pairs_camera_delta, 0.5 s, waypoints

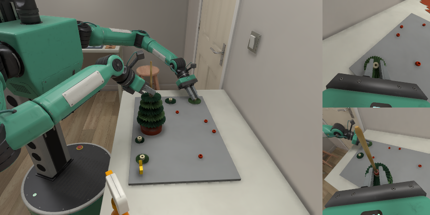R -42 -67 808, 60 30 74, 60 45 -66, 16. L 184 -56 1110, 44 88 -16, -80 31 -51, 18. Base. Camera 591, 2 -84 -55

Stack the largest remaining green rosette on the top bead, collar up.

R: position x=-2 y=-1 z=-3 rotation rx=+0.0 ry=+0.3 rz=+0.1 grip=+15 | L: position x=-9 y=-38 z=-39 rotation rx=-0.2 ry=+0.1 rz=+0.1 grip=-1 | base forward=+0 left=+0 turn_left=+0.0
